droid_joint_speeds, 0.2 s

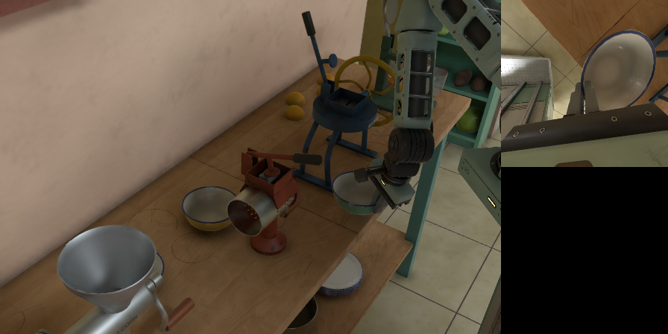R joints 80 65 19 144 23 -47 -111, 364 -393 86, 9 -28 -96, 30 -91 29, 4. Torso joints 904. Camera 846 587 956, -14 -80 -59, -99 16 2

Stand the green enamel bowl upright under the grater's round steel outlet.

[-0.53, 0.18, 0.41, 0.05, 0.63, -0.41, 0.29, 1.00, -0.003]
